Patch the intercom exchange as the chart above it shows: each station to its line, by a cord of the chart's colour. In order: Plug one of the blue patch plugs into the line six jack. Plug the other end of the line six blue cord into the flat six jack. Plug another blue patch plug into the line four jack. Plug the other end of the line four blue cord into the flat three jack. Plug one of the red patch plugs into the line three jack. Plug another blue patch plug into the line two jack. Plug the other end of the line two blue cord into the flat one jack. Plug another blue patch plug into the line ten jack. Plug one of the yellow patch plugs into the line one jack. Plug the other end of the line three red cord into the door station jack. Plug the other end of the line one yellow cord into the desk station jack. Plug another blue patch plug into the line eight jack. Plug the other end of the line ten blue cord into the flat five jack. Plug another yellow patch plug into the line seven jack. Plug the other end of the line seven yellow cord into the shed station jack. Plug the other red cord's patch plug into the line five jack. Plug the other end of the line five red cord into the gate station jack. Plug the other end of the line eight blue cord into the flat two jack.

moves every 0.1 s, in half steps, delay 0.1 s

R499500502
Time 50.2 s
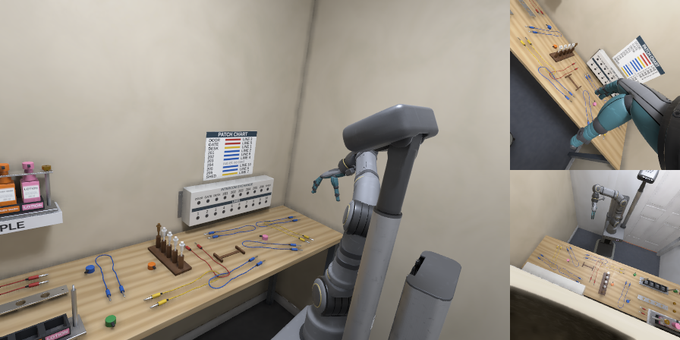C515 R577586503500600500423500564081t513490603i518589604m503590605e581572421

R499494502
R499482502e500482500
R499462502e500464500
R499444502e501448503
R499434502e499442504
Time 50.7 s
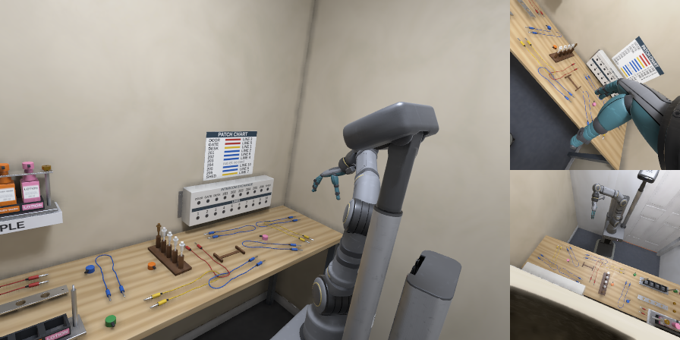C515 R577584503500600500423500564081t513490603i518589604m503590605e581570421

R499434502e499442504
R499438502e501442503
R499446502e500442500
R499458502e502444494
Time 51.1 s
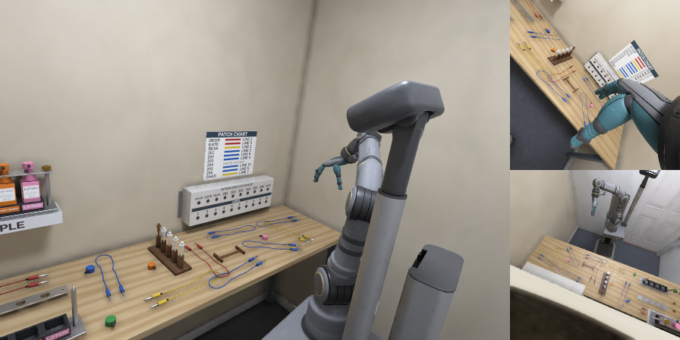C515 R577574503500600500423500564081t513490603i518589604m503590605e581562422

R498474503
hold
R499496502
R499498502
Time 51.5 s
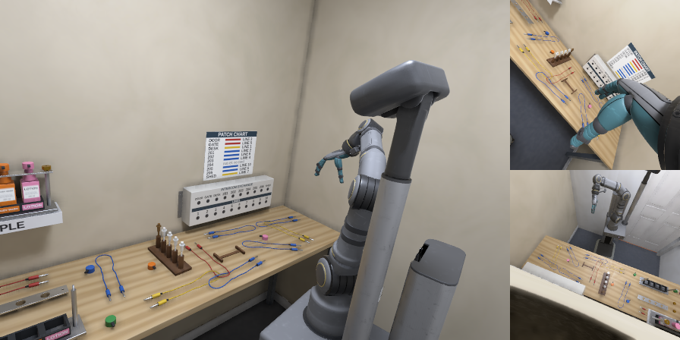C515 R577568503500600500423500564081t513490603i518589604m503590605e581555421

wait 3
Ri499500500m500492500
Ri497500500m500471494
Ri496500500m501454476
Ri496500500m502459464
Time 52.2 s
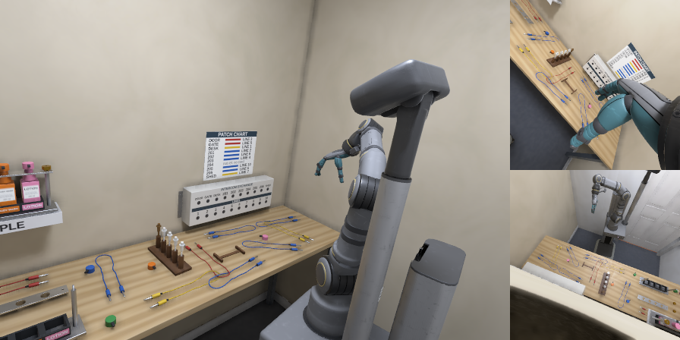C515 R577568503500600500423500564081t513490603i517589604m503577605e581555421

Rm503478468
hold
hold
Rm500500495
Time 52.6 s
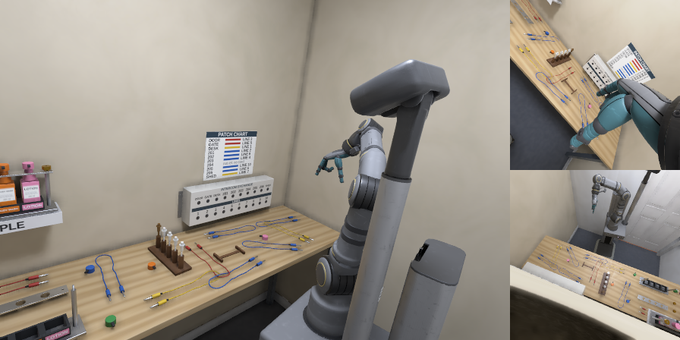C515 R577568503500600500423500564061t513490603i513589604m505537567e581555421

B501499500
B505495499
B512487496
B519478494
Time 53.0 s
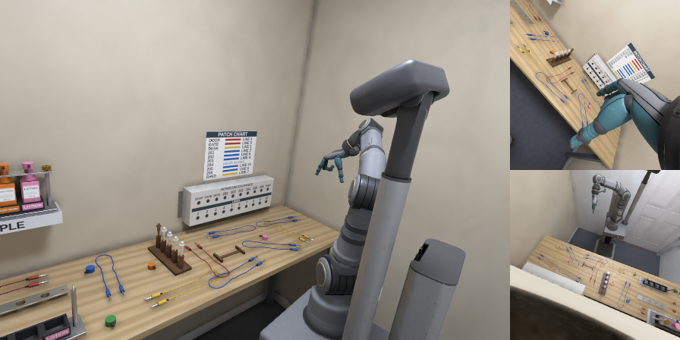C515 R577568504500600500423500564061t513489603i513589604m505537562e581555422

B526470492
B533463490
B538458488
B542453487
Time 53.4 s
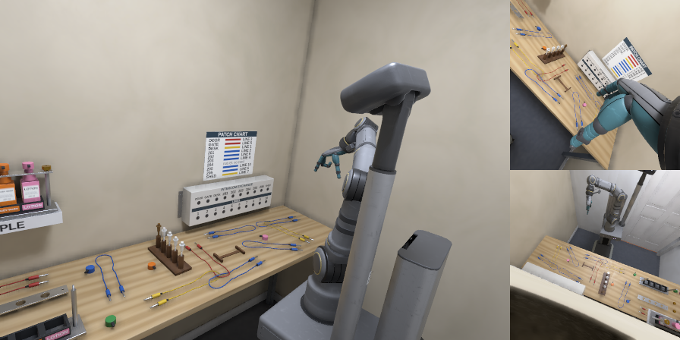C515 R579568519500600500424500565061t513489603i513589604m505537562e580555438

B544450486
B546448486
B546448486
B545449486
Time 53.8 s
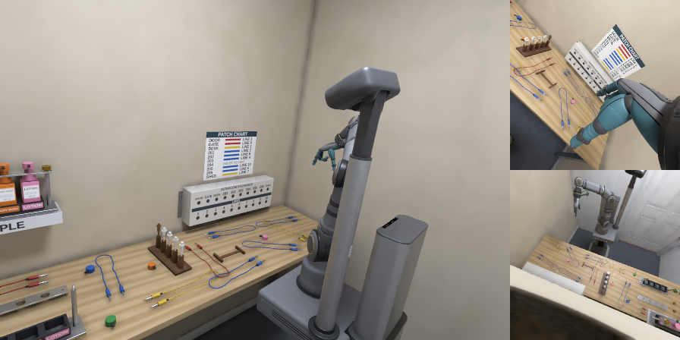C515 R582568547500600500427500568061t513489603i513589604m505537562e580555465

B543451487
B539455488
B535461489
B529468491
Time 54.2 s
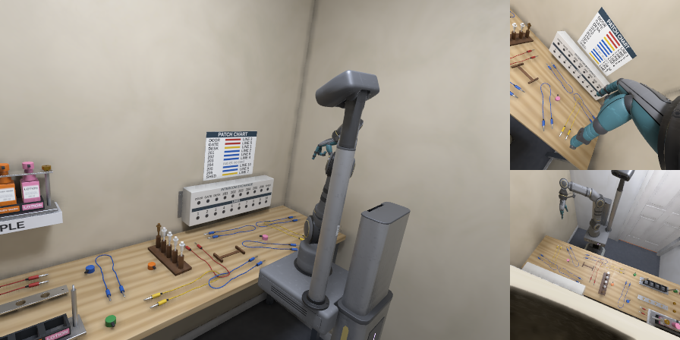C515 R586568575500600500430500571061t513489603i513589604m505537562e581555492

B522475493
B515483496
B508492498
hold
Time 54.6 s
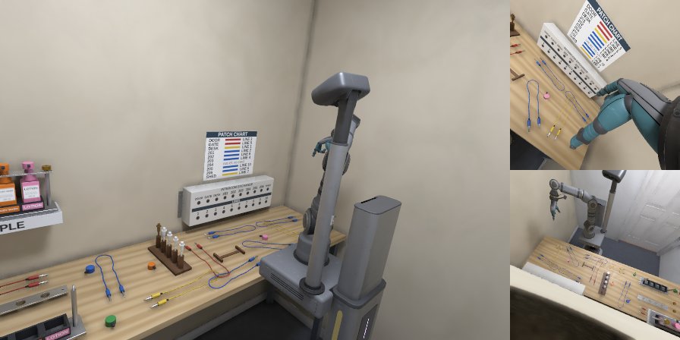C515 R589568590500600500431500573061t513489603i513589604m505537562e582555507

hold
hold
hold
hold
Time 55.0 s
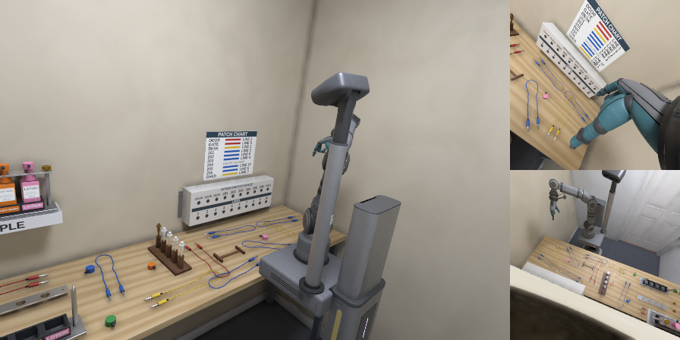C515 R589568590500600500431500573061t513489603i513589604m505537562e582555508

E512511
E535533
E558555
E566563
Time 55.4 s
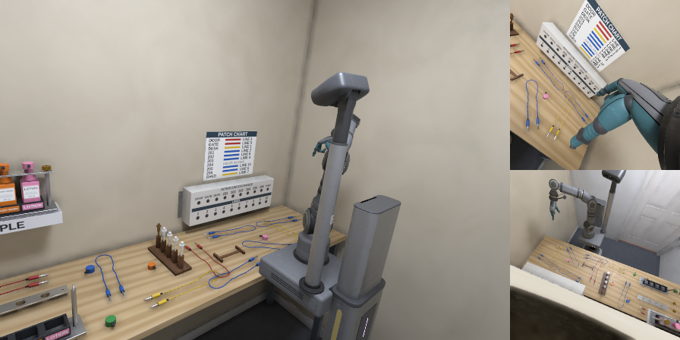C515 R589568590500600500431500573061t513489603i513589604m505537562e582555508

E552549
hold
hold
hold
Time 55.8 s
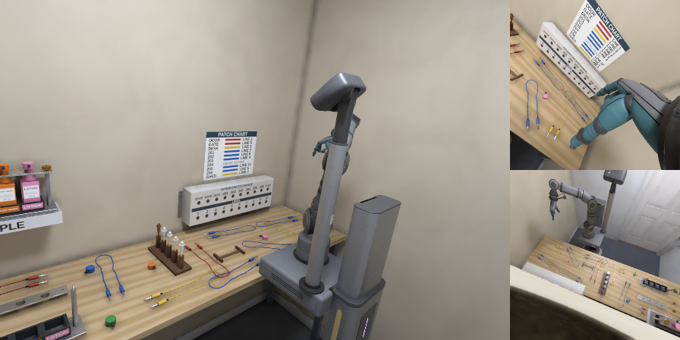C515 R589568590500600500431500573061t513489603i513589604m505537562e582555508

hold
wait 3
R499502507499502499500
R498512517496508499500
R494530538493520496500
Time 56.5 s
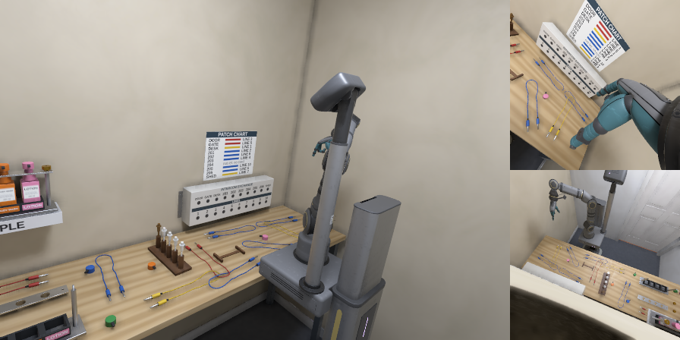C515 R589568590500600500431500573061t513489603i513589604m505537562e582555508

R489550561489532495500
R482574585487544490500
R476594607487556488500e498498542
R462612624494562483500e497498550
